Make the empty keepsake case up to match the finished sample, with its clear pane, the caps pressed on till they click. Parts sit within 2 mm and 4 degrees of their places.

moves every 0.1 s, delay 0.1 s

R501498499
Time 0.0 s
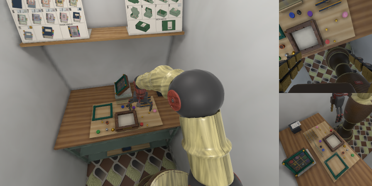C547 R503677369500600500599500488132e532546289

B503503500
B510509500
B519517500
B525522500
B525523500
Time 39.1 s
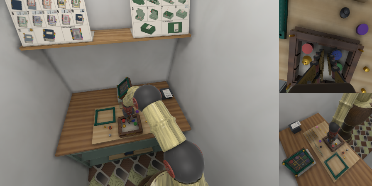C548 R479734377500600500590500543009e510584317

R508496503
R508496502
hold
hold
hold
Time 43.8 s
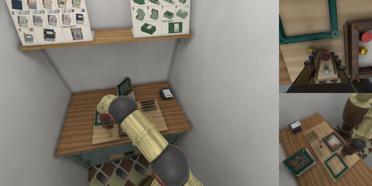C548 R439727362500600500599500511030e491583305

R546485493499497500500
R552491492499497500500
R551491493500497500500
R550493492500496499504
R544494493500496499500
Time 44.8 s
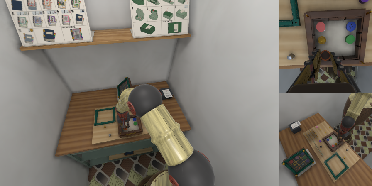C547 R471723357500600500598500519030e506571304

hold
hold
hold
hold
hold
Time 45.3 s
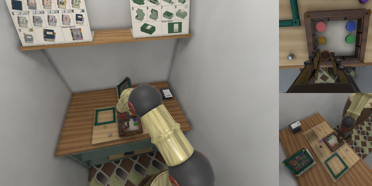C547 R471723357500600500598500519030e506571304

hold
R501503500
R501509500
R501515500
R501516500
R501514500
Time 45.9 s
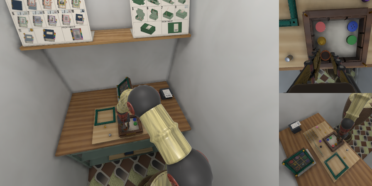C547 R471727358500600500598500519030e505573306

R501510499
R501504498
R501504499501500500510
R501503499500500500504
R501503500
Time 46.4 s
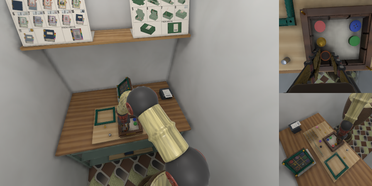C547 R471731358500600500598500519030e504576308

hold
hold
hold
hold
hold
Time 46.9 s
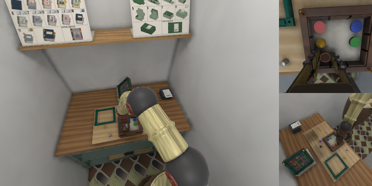C548 R472732357500600500598500519035e504577308

hold
hold
hold
hold
R501490499
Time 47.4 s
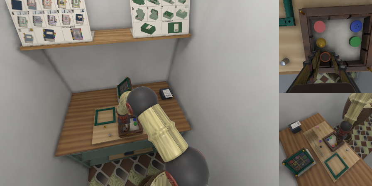C547 R472732358500600500598500519035e504577308

R502483500500498500474
R509483504501488500500
R518491507500478500500
R521497509500475500500
R517498509500479500500
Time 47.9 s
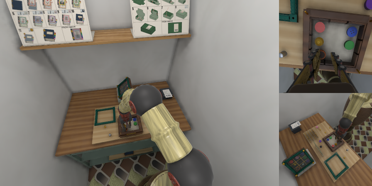C547 R476727360500600500593500538030e507573307

R510499505500487500500
hold
hold
hold
R500501500501495500500
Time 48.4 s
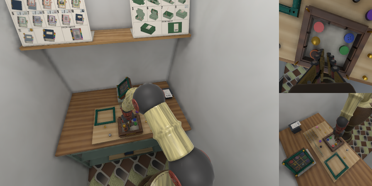C547 R479728362500600500586500552007e510573308

R499505502501491500500
R499509501500493500500
R499511500
R500512498
R499510497
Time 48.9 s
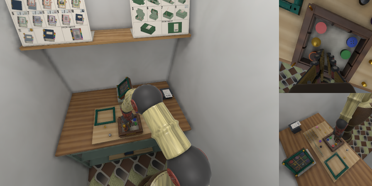C547 R478732362500600500581500559007e508576310

R497505495
R495500494
R494496494
R495497494
hold
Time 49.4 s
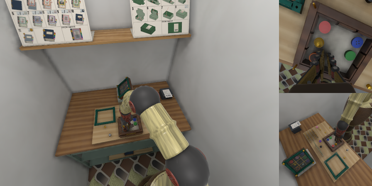C547 R476734361500600500581500558007e507578310

R500498498
hold
hold
hold
R501490499
R501479500500500500539
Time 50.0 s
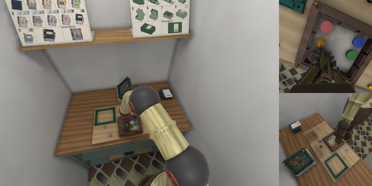C547 R475734360500600500581500558007e506578310

R502465504500501500500
R506459511500504500500
R514470528500511500500
R521486544500518500500
R526499554499521500500
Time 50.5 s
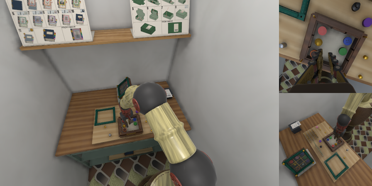C547 R478720366500600501585500553021e511570308

R525500558500522500500
R526499555500522499500
R525499553501521499500
R524504549501520500500
R521512542502518500500
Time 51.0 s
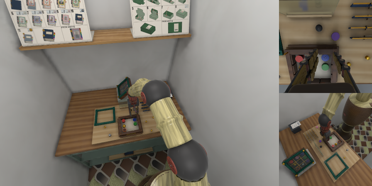C548 R490720392500600499598500519046e518580320

R514518527501512500500
R506519511
R501511501
R500502498
hold
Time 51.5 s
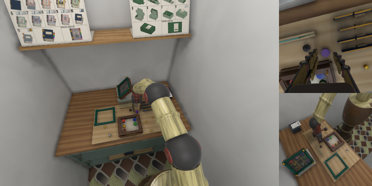C548 R495728405500600499600500501046e520591328

hold
hold
hold
hold
R500499499
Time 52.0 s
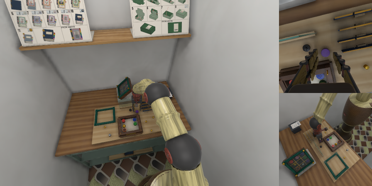C548 R495728405500600500600500501046e520591328

hold
hold
hold
R501502499
R502506498501500500500
R502512498
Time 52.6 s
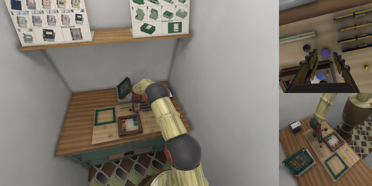C548 R495728405500600500600500501046e520591329

R501513498
R501512498
R501507499
R501503499
hold
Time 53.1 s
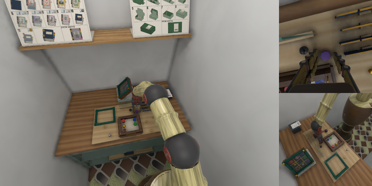C548 R496735405500600500600500501046e520595330

hold
R501497498500500500479
hold
R501498499
hold
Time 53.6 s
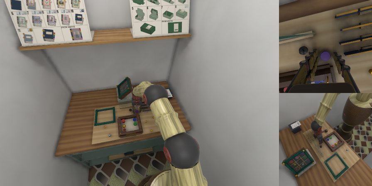C548 R496735405500600500600500501045e520595330

hold
hold
hold
hold
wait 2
R500490499
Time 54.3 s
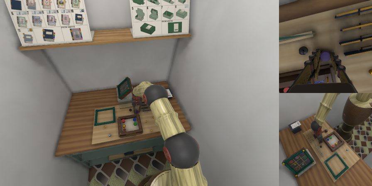C548 R496735405500600500600500501030e520596330

R500481498
R500465497
R500456490
R498462474
R496478456
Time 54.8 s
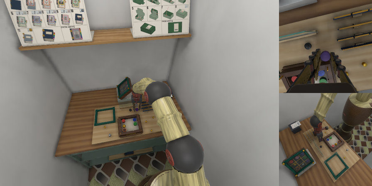C548 R495722403500600501600500501030e521587326

R494492444
R493496443
R493498442
R494499443
R494503446
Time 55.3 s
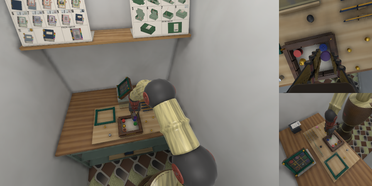C547 R492719377500600501600500501030e519572313

R495508452
R497513468
R499514485
R501510496
hold
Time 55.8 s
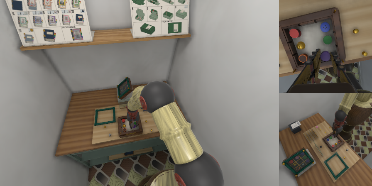C547 R489725361500600500600500502030e516569307

hold
hold
R501498498
hold
R501500500
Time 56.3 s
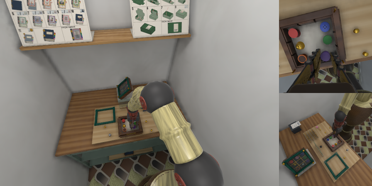C547 R490725361500600500600500501030e516570307

R501504499
R501508498
R501514498
R501516499
R501515498
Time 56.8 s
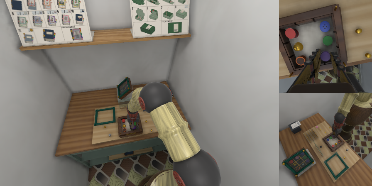C547 R490730360500600500600500501030e515572309

R501510499
R501504499
R501500499500499500510
R501499498500500500506
R501499499500500500500
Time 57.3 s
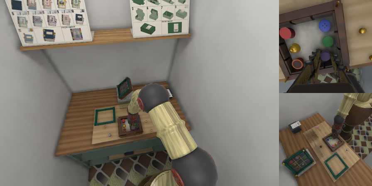C547 R490734360500600500600500502030e514576311

hold
hold
hold
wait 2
R500490499
R498483499500500500473
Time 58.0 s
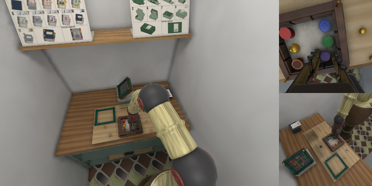C547 R490734360500600500600500502036e514576311

R490484499
R482492498
R478498498
R481500499
R490500499
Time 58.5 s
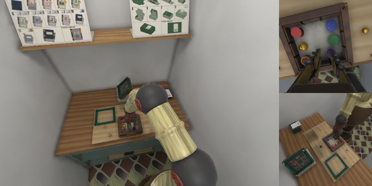C547 R483730360500600500600500502025e511574309

R497499499
hold
hold
hold
R501504498500499500500
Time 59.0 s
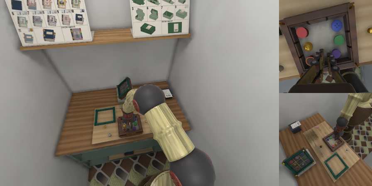C547 R481730360500600500600500502008e510575309

R501510498500498500500
R504511498
R506506499
R509501499
R511498498
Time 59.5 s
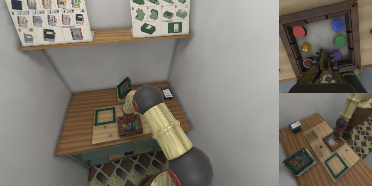C547 R482734360500600500600500504008e510577310

R511498498
R509497499
R505497500
hold
hold
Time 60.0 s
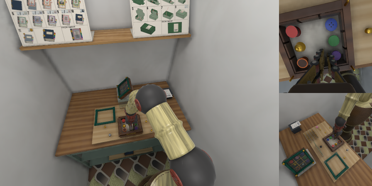C547 R486734360500600500600500504008e512576310

R501490499
R502481500500500500540
R506468503500499501500
R514463506500498500500
R529472515500496500500
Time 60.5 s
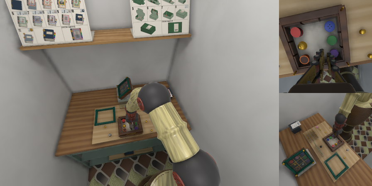C547 R487726361500600500600500504008e514572308

R543488522500494500500
R551500527499493500500
R552500530500492500500
R552499529500492500500
R552498527501492499500
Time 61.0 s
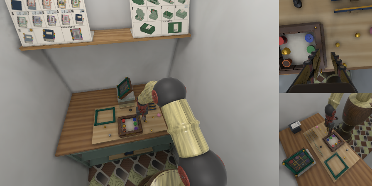C548 R508722373499600499599501516037e526569311

R551498526501493499500
R551499526501493499500
R551500528501492500500
R551500528501492499500
R549503527500493499500
